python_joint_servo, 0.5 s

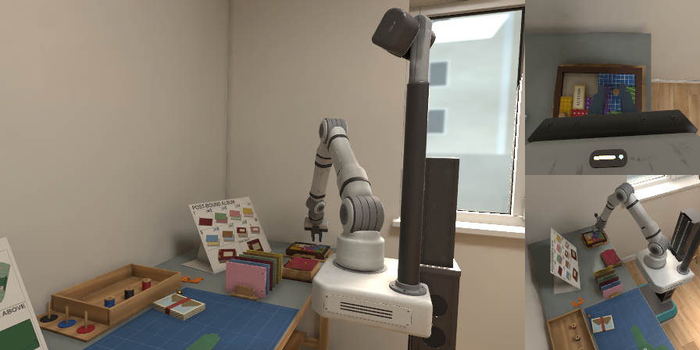R joints 60 41 113 -113 13 -47, 316 -542 879, 7 -54 -84, -99 -12 0, 22. Torso joints 534. Camera -40 1089 1277, 37 -93 -6, -93 -37 3
arm.servo_j([1.050, 0.711, 1.981, -1.969, 0.232, -0.817])
arm.gripper.move(0.022)
torso.move(0.534)

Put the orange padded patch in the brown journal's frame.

arm.servo_j([0.905, 0.581, 2.027, -1.727, 0.151, -1.164])
arm.gripper.move(0.031)
